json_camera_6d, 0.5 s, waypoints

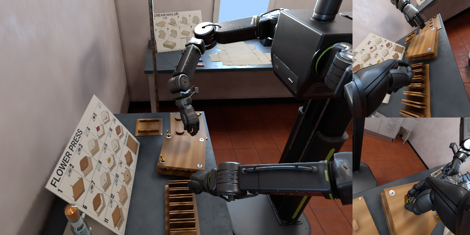R 66 58 956, 0 78 62, 45 55 -70, 5, tips 12 29 104, 20 47 105, 6 47 105, -9 36 47, -18 35 43. L 81 231 705, 0 79 61, 60 48 -63, 0, tips 28 -66 79, 24 -93 101, 4 -33 54, -8 -32 50, -18 -31 46. Base. Camera 736, 0 -79 -61
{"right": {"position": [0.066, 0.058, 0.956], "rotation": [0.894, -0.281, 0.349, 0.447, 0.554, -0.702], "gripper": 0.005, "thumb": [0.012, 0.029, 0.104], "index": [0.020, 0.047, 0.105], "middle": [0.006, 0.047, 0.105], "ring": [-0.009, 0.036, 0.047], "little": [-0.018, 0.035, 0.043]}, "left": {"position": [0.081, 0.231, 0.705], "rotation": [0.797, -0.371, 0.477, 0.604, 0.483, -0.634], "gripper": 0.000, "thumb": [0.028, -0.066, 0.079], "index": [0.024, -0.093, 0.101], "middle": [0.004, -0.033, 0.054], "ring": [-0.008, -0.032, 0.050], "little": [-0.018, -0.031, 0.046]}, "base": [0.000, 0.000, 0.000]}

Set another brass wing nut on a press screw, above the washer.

{"right": {"position": [0.087, 0.143, 0.865], "rotation": [0.993, -0.071, 0.091, 0.115, 0.607, -0.786], "gripper": 0.000, "thumb": [0.013, 0.041, 0.100], "index": [0.019, 0.040, 0.103], "middle": [0.005, 0.042, 0.102], "ring": [-0.009, 0.036, 0.047], "little": [-0.018, 0.034, 0.043]}, "left": {"position": [0.081, 0.231, 0.704], "rotation": [0.797, -0.371, 0.477, 0.604, 0.484, -0.633], "gripper": 0.000, "thumb": [0.028, -0.066, 0.079], "index": [0.024, -0.093, 0.101], "middle": [0.005, -0.033, 0.054], "ring": [-0.008, -0.031, 0.050], "little": [-0.018, -0.031, 0.047]}, "base": [0.000, 0.000, 0.000]}
